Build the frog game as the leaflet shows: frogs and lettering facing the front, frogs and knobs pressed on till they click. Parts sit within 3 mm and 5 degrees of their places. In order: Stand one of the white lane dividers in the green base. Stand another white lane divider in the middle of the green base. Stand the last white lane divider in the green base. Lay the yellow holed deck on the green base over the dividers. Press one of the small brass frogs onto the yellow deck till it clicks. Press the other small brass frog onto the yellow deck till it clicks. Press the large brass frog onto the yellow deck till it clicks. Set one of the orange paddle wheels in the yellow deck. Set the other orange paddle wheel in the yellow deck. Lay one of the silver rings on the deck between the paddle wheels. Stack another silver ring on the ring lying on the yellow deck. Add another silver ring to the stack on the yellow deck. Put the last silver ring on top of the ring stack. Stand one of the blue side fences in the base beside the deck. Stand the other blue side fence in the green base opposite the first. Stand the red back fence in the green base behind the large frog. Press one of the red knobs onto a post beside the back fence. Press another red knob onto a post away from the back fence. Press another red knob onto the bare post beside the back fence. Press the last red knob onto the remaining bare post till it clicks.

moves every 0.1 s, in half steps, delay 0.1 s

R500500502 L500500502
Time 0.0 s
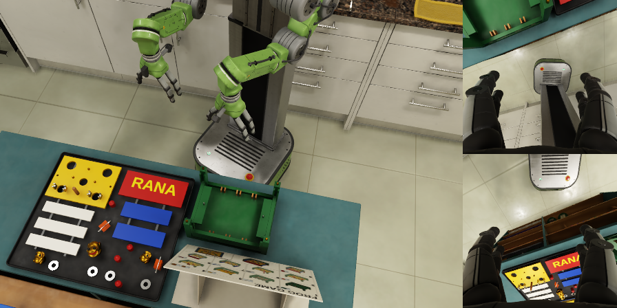C560 R434785484500600500583500444126t518426647i518574647m482574647r482426647e462750550 L497785444500600500417500557126t518574647i518426647m482426647r482574647e545749497

R493504507500504500500 L485494493495502507500
R481514512500510500500 L460488482486506516500
R466524520500516500500 L432480469474508525500
R454532525500520500500e500512502 L407474457465510534500e482550482
R456532525500520500500 L407474457465512536500
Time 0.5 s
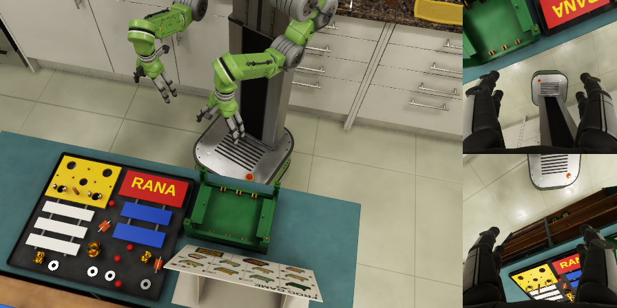C560 R427790488500600500576500435126t518426647i518574647m482574647r482426647e462753551 L483782437483597484421497561126t518574647i518426647m482426647r482574647e542758493

R466524520500516502500 L426480467473510529500
R479512514500510502500 L458486480482506520500
R495504507 L483492494
hold
R502500502
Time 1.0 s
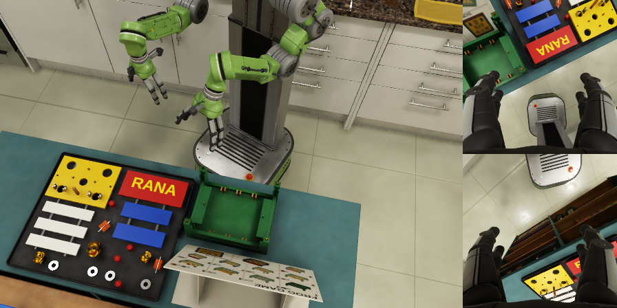C560 R422794490500600500571500429126t518426647i518574647m482574647r482426647e463755551 L471778432468591472425494566126t518574647i518426647m482426647r482574647e540764491

hold
hold
hold
L502500502
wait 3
B502498504
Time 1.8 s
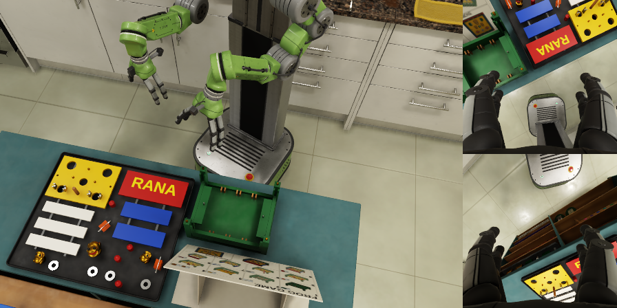C560 R422794490500600500571500429126t518426647i518574647m482574647r482426647e463756551 L472779432468591472425494566126t518574647i518426647m482426647r482574647e540764492

B507493513
L500500502 B514486526
B521479540
B527473551
B532469561
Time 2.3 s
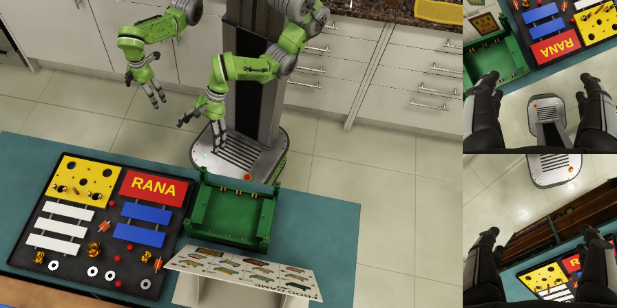C560 R419793481500600500577500436126t518426647i518574647m482574647r482426647e450756543 L473778427470590469419493559126t518574647i518426647m482426647r482574647e534764493

B536466568
B539463573
B541462575
B541462576
B539464573
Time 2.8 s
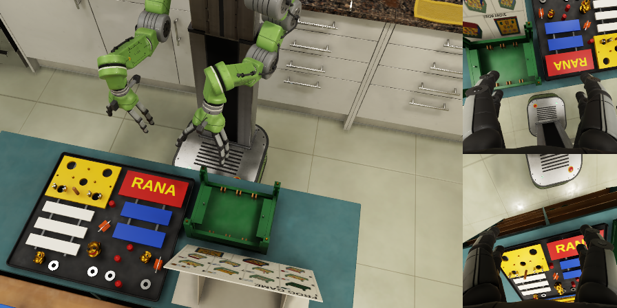C560 R409794450500600500591500458126t518426647i518574647m482574647r482426647e424756517 L476778412480591463407494536126t518574647i518426647m482426647r482574647e518764491

B536466568
B532470561
B527474551
B521479540
B514486528
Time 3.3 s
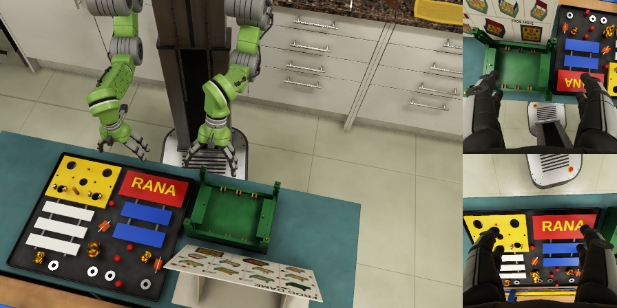C560 R409794421500600501598500480126t518426647i518574647m482574647r482426647e409756493 L483779400489591459401494514126t518574647i518426647m482426647r482574647e507764488

B507493514
hold
hold
hold
hold
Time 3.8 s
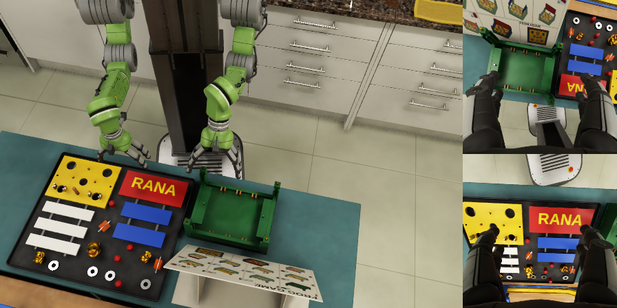C560 R410793418500600500599500484126t518426647i518574647m482574647r482426647e408756490 L485778399490590459401494510126t518574647i518426647m482426647r482574647e505764487

hold
hold
hold
hold
hold
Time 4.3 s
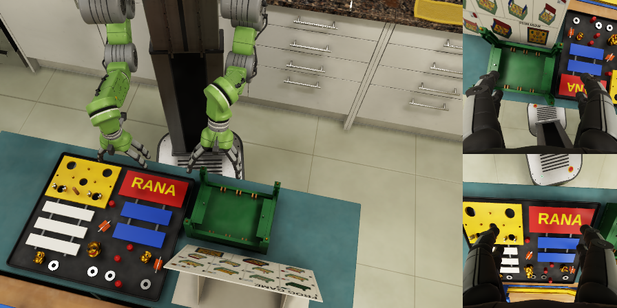C560 R410794417500600500599500484126t518426647i518574647m482574647r482426647e408756490 L484779398490591459401494510126t518574647i518426647m482426647r482574647e505764487

R484502480500492500500t500503500i500497500m500497500r500503500
R465508451500482500500t500509500i500491500m500491500r500509500
R446514425500472500500t500512500i500488500m500488500r500512500
R430520411498464500500t500510500i500489500m500489500r500511500
R418522408498456500500t500507500i500489500m500489500r500511500
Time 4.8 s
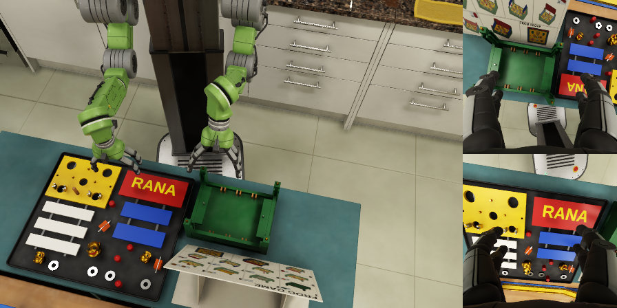C560 R402796406500600501600500499111t518437647i518563647m482563647r482437647e406755476 L485779398490591459401494510126t518574647i518426647m482426647r482574647e505764487

R409524417498450500500t500506500i500489500m500489500r500511500
R396528446498440500500t500505500i500489500m500489500r500511500
R386534482496430500500t500506500i500489500m500489500r500511500
R387538514496422502500t500507500i500489500m500489500r500511500
R391540531496420502500t500508500i500489500m500489500r500511500
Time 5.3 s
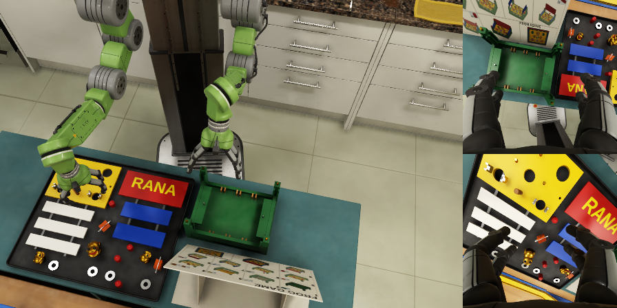C560 R375805391501600501586499551085t518446647i518547647m482547647r482453647e398754463 L484779398490591459401494510126t518574647i518426647m482426647r482574647e505764487

R392542525498418500500t500509500i500489500m500489500r500511500
R394546507498420500500t500509500i500488500m500488500r500512500
R404560488498430502500t500509500i500494500m500494500r500506500
R420574480498442502500t500508500i500494500m500494500r500506500
R450570485498466502500t500511500i500496500m500496500r500504500
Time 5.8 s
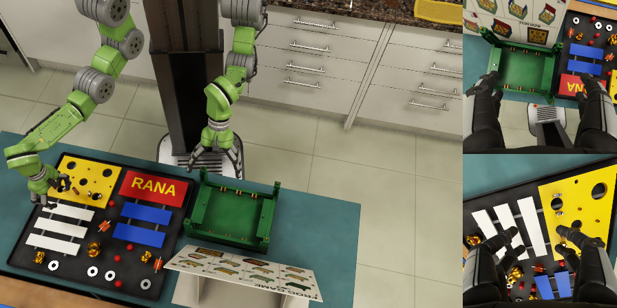C560 R347819393501600501534499594057t518460647i518533647m482533647r482467647e387755457 L484779398490591459401494510126t518574647i518426647m482426647r482574647e505764487

R479556496496486502500t500504499i500491498m500491498r500509498
R498534502t500517496i500474492m500474492r500526492
R502514504t500504500i500500499m500500499r500500499
R502504504500500502500i500507502m500507502r500493502
R502502502
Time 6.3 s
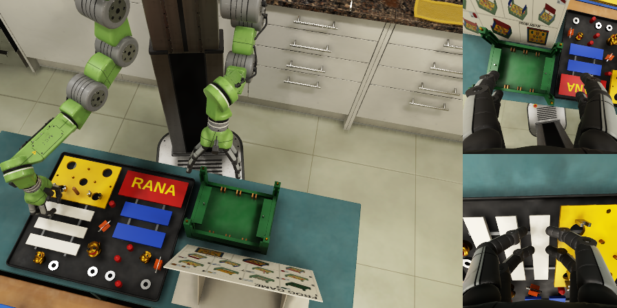C560 R343829392501600500523500597029t518474646i518519644m482519644r482481644e385757456 L484779398490591459401494510126t518574647i518426647m482426647r482574647e505764487

hold
Ri500502500m500502500r500498500
hold
hold
hold
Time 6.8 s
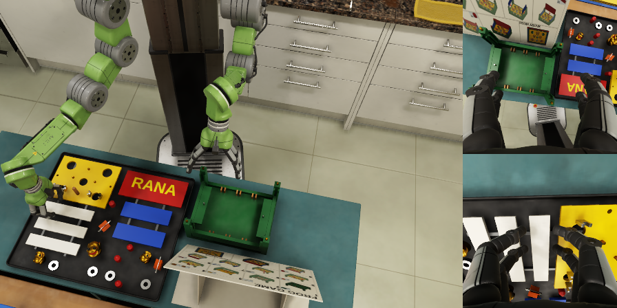C560 R343830392500600500523500597042t518471647i518529647m482529647r482471647e385757456 L484779398490591459401494510126t518574647i518426647m482426647r482574647e505764487

hold
hold
R502496504
hold
hold
hold
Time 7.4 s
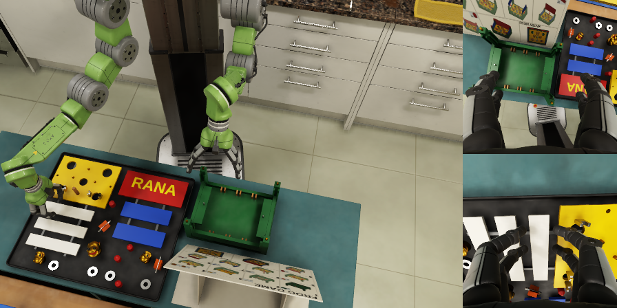C560 R343829392500600500523500597042t518471647i518529647m482529647r482471647e385757456 L484779398490591459401494510126t518574647i518426647m482426647r482574647e505764487

R500508500
R498518498500500502500
R498522498
R500518500
R500510498
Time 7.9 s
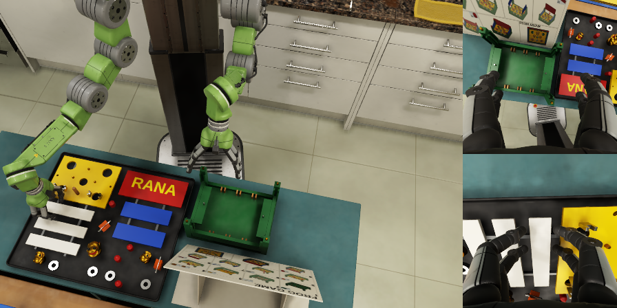C560 R342834392500600501523500597042t518471647i518529647m482529647r482471647e385758455 L484779398490591459401494510126t518574647i518426647m482426647r482574647e505764487

R499502492
R500504496
R502508504
R503506506
hold
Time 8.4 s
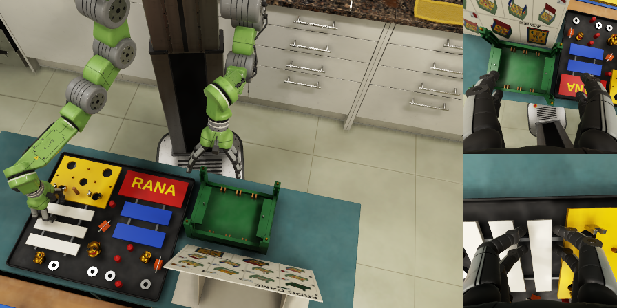C560 R342835391499600500523500597042t518471647i518529646m482529646r482471647e384759454 L484779398490591459401494510126t518574647i518426647m482426647r482574647e505764487

hold
hold
R500498502t500502500i500499500m500499500r500502500 L495490494506492503500t500498500i500502500m500502500r500498500
Rt500508500i500493500m500493500r500507500 L486490485513480507500t500493500i500507500m500507500r500493500
Rt500512500i500488500m500489500r500512500 L473522471525464509500t500488500i500512500m500512500r500488500
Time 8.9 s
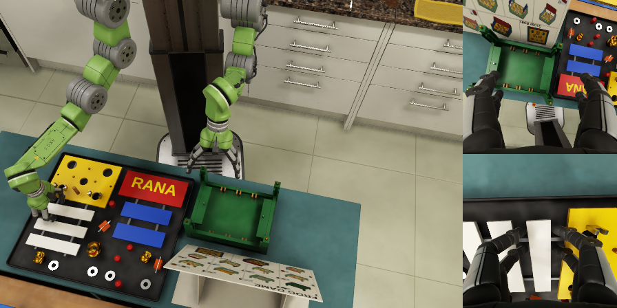C560 R342836391500600500523500597038t518473647i518528646m482527646r482473647e384759454 L483777397491592462400491503126t518571647i518429647m482429647r482571647e504762483

Rt500503500i500498500m500498500r500502500 L462560460538450514500t500489500i500511500m500511500r500489500
Rt500510496i500485495m500485495r500514495 L455570458542440514500t500491500i500511500m500511500r500489500
R502494502t500520491i500470487m500470487r500528487 L456564460541436510500t500494500i500511500m500511500r500489500
R504470502t500528486i500461480m500461480r500538480 L455552469541434506500t500495500i500511500m500511500r500489500
R512446503t500527487m500462481r500536481e502496502 L455540474540434502500t500495500i500511500m500511500r500489500e469468417
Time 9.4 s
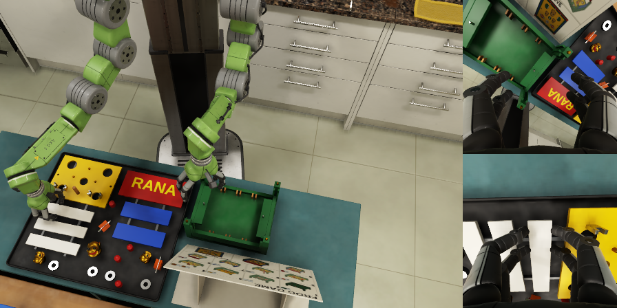C560 R342833391499600500523500597031t518477646i518525646m482525646r482477646e385758455 L471794387494600495415492447094t518557647i518447647m482447647r482553647e497758460

R541428506498496500500t500526488r500536482 L458526482538432496500t500494500i500511500m500511500r500489500
R575428508500494500500r500535483 L459514490537432490500t500492500i500511500m500511500r500489500
R604444509500492500500 L462502498537434484500t500491500i500512500m500512500r500488500
R620466510500490498500 L464492504536436480500t500491500i500512500m500512500r500488500
R628480511500490498500 L465484510534438478500t500491500i500512500m500512500r500488500
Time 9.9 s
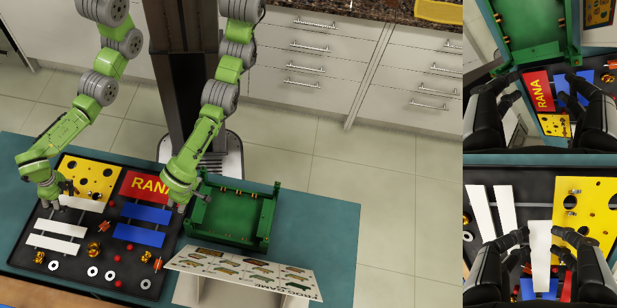C560 R363818392499600499517501598031t518478646i518525646m482525646r482477645e396758463 L460797385499596529463526411065t518545647i518463647m482463647r482537647e487745440

R628482511498490498500 L469478513530444477500t500492500i500512500m500512500r500488500
R628482511496490498500 L477480512524456481500t500490500i500513500m500513500r500488500
R630480511496490498500e520506518 L485484512517468486500t500488500i500506500m500506500r500494500e487450469
R630480513490490499500 L493494509509482493500t500488500i500506500m500506500r500494500
R628482513480490500500 L498502504t500487500
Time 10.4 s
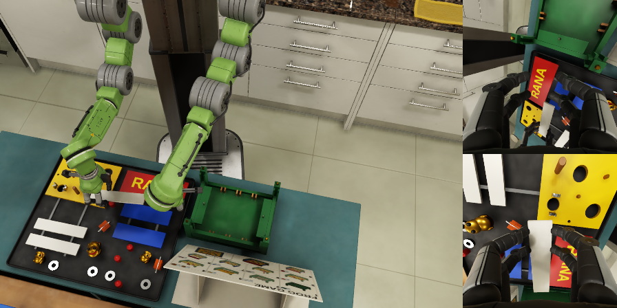C560 R396813394498600494508506599031t518478646i518525646m482525646r482477645e406761474 L454793388500588547502547412036t518529647i518477647m482477647r482523647e482731431

R622486516460490500500 Lt500496499i500508498m500508498r500492498
R614488516438492500500 L504500502t500489496i500519493m500519493r500480493
R600490518424492500500 L502500504t500497499i500502499m500502499r500497499
R586490515419494498500 Lt500498501i500495502m500495502r500505502
R574490513421494496500
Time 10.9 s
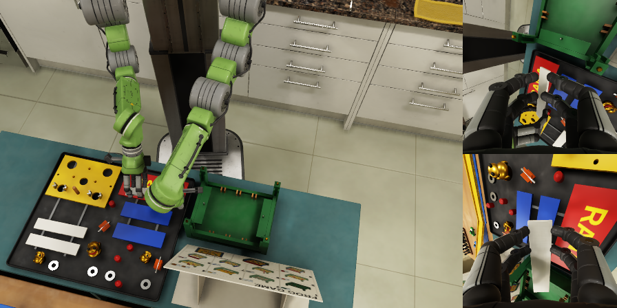C560 R424810396497582443501557582031t518478646i518525646m482525646r482477645e403768505 L454794388499588547502547412017t518519646i518486645m482486645r482514645e483732430

R566494511427494495500
R553496509439494496500
R541498506456494499500 Li500499500m500499500r500501500
R525498505476496498500
hold
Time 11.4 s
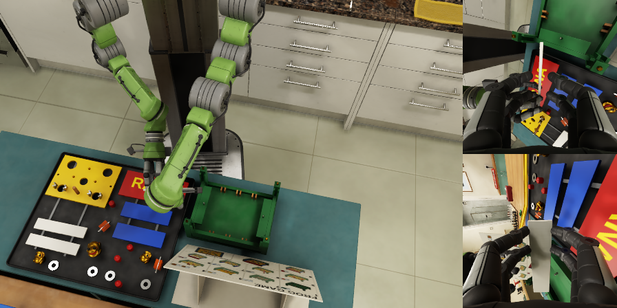C560 R436808396501548412499588548031t518478646i518525646m482525646r482477645e389771513 L454794388499588547502547412023t518520647i518480647m482480647r482520647e483732430

hold
R502500502500498500500
hold
hold
L494524517498500498500t500497500i500503500m500503500r500497500
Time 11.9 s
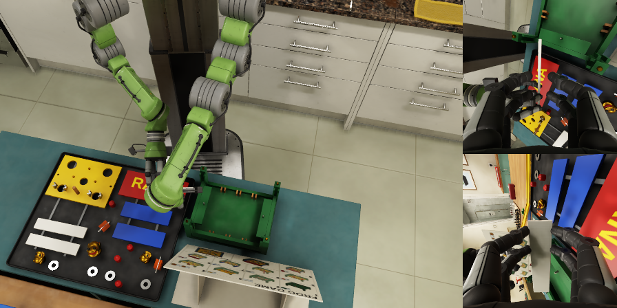C560 R436808397502547412499588547031t518478646i518525646m482525646r482477645e389771514 L454794388499588547502547412023t518520647i518480647m482480647r482520647e483732430

L487546531498498498500t500495500i500505500m500505500r500495500
Re502502500 L489546533t500495500i500505500m500505500r500495500e499540526
L496530521t500495500i500505500m500505500r500495500e502522516
L501518512498500500500t500495500i500505500m500505500r500495500
L503510506t500495500i500505500m500505500r500495500
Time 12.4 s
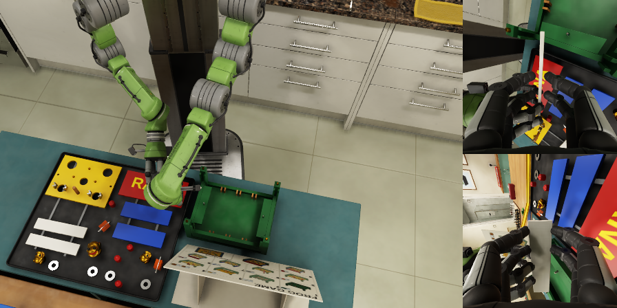C560 R436808397502547412499588547031t518478646i518525646m482525646r482477645e389771514 L452804394500589546503546411010t518513647i518487647m482487647r482513647e482740436

L500504504t500495500i500506500m500506500r500494500
Lt500495500i500506500m500506500r500494500
Lt500499500i500506500m500503500r500494500
Lt500494497i500509496m500509496r500491496
Lt500483491i500523487m500524487r500477487
Lt500474484i500535476m500535476r500465476
Rt500519492i500470487m500470487r500527489 Lt500473483i500537474m500537474r500463473
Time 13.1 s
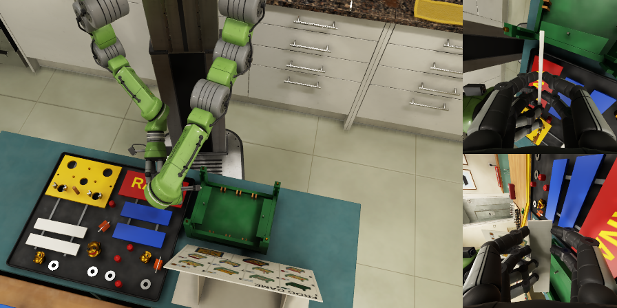C560 R436808397502547412499588547031t518477646i518525646m482525646r482477645e389771514 L452804394500589546503546411000t518508646i518492646m482492646r482508646e483741436

Rt500507498i500489497m500489497r500510497
R500498504t500499500i500501500m500501500r500500501 Lr500464474
Rt500499500m500501500r500499500 Lr500464475
Rt500499500i500502500m500501500r500499500
R502498504t500499500i500502500m500502500r500499500
R501496512t500498500i500502500m500502500r500498500
R499484532m500502500
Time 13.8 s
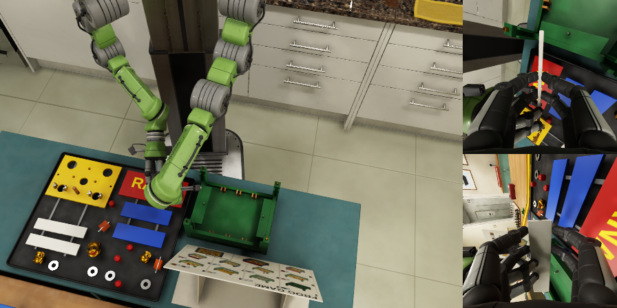C560 R436808397502547412499588547038t518474646i518528646m482528646r482474646e388771514 L452804394500589546503546411000t518507646i518492646m482492646r482507646e482741436

R499472552i500500499m500501500 L502494500
R500466560t500499500i500499500r500499500 L501476492
R500470554t500498500i500500501r500499500 L508456481500496500500
R499482532r500498500 L544454475500474500500
Ri500501500 L586466473500452500500
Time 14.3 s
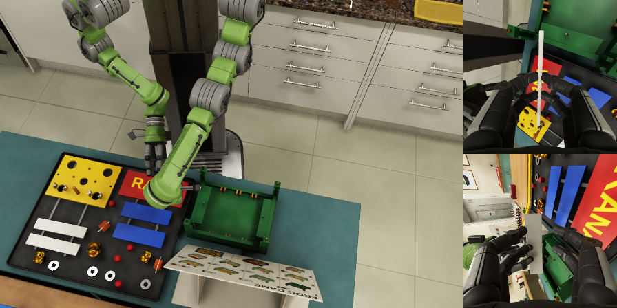C560 R436801410502547412499588547041t518472646i518529647m482529646r482472646e377766516 L453798391498589545506545411000t518507646i518492646m482492646r482507646e485736434

Re502502500 L617488482500436500500e580514520
Re502504500 L630502491498426500500e586524535
L628508497493424495500e576530551
Re502502500 L622508497484428484500e559526562
L610508499477432472500e537530569
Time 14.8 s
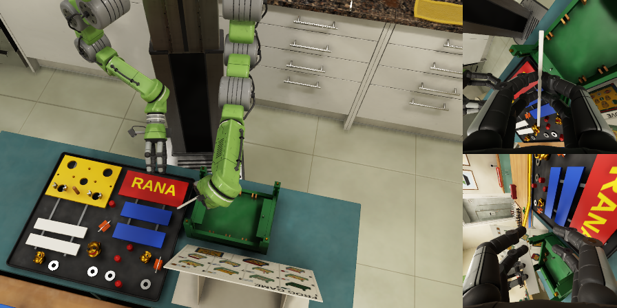C560 R436801410502547412499588547042t518471646i518529646m482529646r482471646e377766516 L484797386474591532559541431000t518507646i518492646m482492646r482507646e505742445

Re502504500 L602510497474436464500e521542566
L596520496478438460500
L588538495482444462500
L562572496489460471500
L534598497494478483500
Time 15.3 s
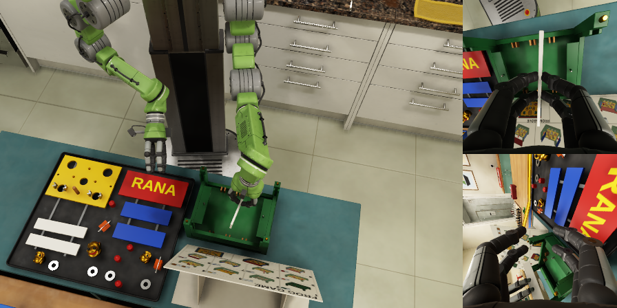C560 R436801410502547412499588547042t518471646i518529646m482529646r482471646e377767516 L510804384495600503595506471000t518507646i518492646m482492646r482507646e509755458

L514590499
L502566502498498496500
L498536502
L498516504
L498506502
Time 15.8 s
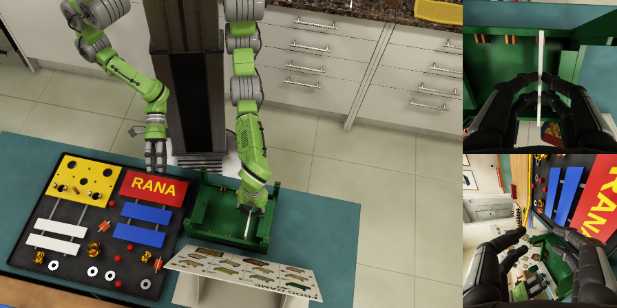C560 R436801410502547412499588547042t518471646i518529646m482529646r482471646e377767516 L514822383500600501597500477000t518507646i518492646m482492646r482507646e508762460

hold
L500500500
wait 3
Lt500475485i500537473
hold
R500500504
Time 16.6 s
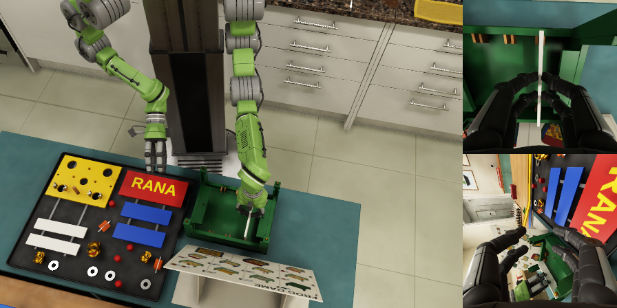C560 R436801410502547412499588547042t518471646i518529646m482529646r482471646e377767516 L513822383500600501597500477000t518508646i518492646m482492646r482507646e508762460

L498498502
hold
hold
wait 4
R498502476504502500500 L500500500
R493506448508502501500 L500504498
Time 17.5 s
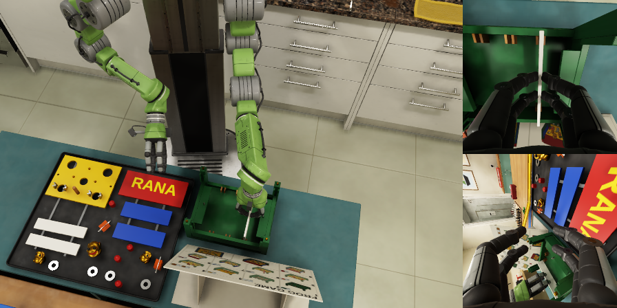C560 R436801410502548412499588547042t518471646i518529646m482529646r482471646e379767516 L513822383500600501597500477000t518508646i518492646m482492646r482507646e508762460

R490508421512504501500 L500508498
R486510401516504500500 L500512500
R480512387518504500500 L500510500
R474514384520504500500 L500506498
R464516385524506500500 L500508500
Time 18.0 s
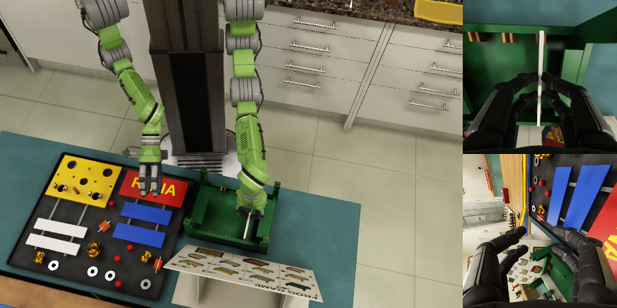C560 R432805385499559419501581559042t518471646i518529646m482529646r482471646e402774503 L513825383500600501597500477000t518508646i518492646m482492646r482507646e508763459

R453518392528506499500 L500512502
R429520421530506499500 L500510502
R407522453534508498500 L500502502
R393524497534508498500
R391522531534508498500
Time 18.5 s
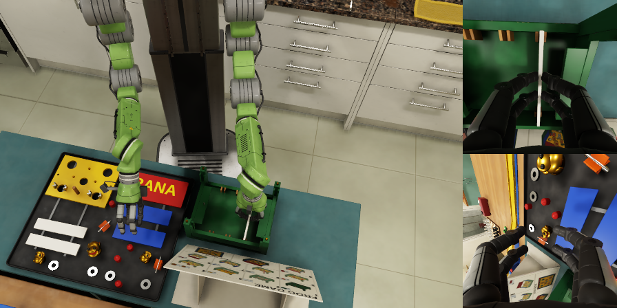C560 R413811364496578438506562578042t518471646i518529646m482529646r482471646e408772478 L513827383500600501597500477000t518508646i518492646m482492646r482507646e508763459

R393526551536510498500
R395528553538510496500
R394534543544512495500
R394538527550512495500 L500500500502500500500
R397538495548512495500
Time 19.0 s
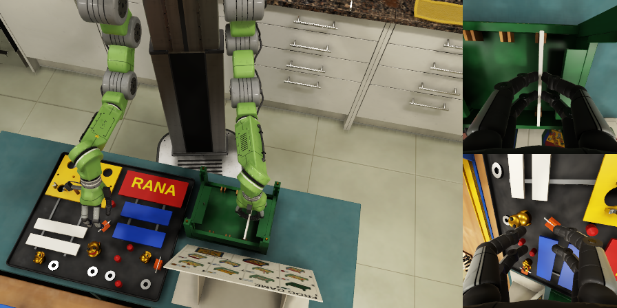C560 R384820376496595470515531594042t518471646i518529646m482529646r482471646e402768467 L513827383500600501597500477000t518508646i518492646m482492646r482507646e508763459

R406536467544510493500
R430528465532508497500
R455524476520506498500
R481518492
R496506500502500502500
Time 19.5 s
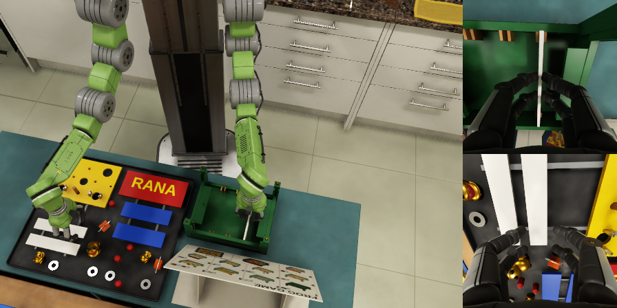C560 R365829371501600500523500597042t518471646i518529646m482529646r482471646e391758443 L513827382500600502597500477000t518508646i518492646m482492646r482507646e508763459

R502504504
hold
hold
hold
L500498502
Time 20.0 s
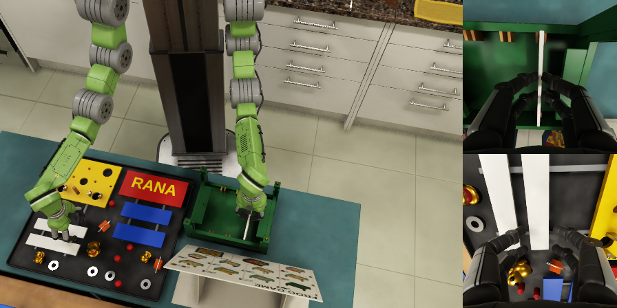C560 R365830371500600500523500597042t518471646i518529646m482529646r482471646e391758443 L513827383500600502597500477000t518508646i518492646m482492646r482507646e508763459

hold
hold
hold
R500514504500498500500 L500504502t500486493i500523487m500522488r500478488
R499530506500496500500 L500510502t500499499i500503499m500502499r500498499
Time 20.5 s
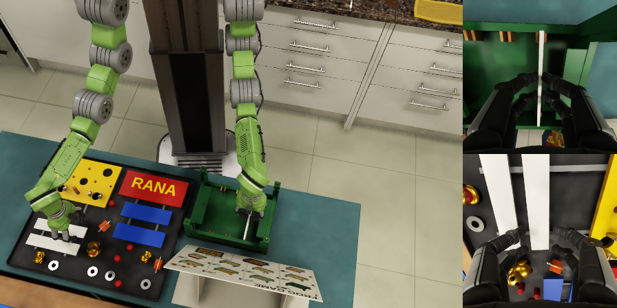C560 R365831371500600500522500598042t518471646i518529646m482529646r482471646e391759443 L513827383500600502597500477000t518508646i518492646m482492646r482508646e508763459

R499530506 L500510502t500501500i500499500m500499500r500501500
R500520504 Lt500501500i500499500m500499500r500501500
R503510506498500500500 L500498502t500501500i500499500m500499500r500501500
L502490502t500502500i500498500m500498500r500502500
L502464502t500505499i500495499m500495499r500505499
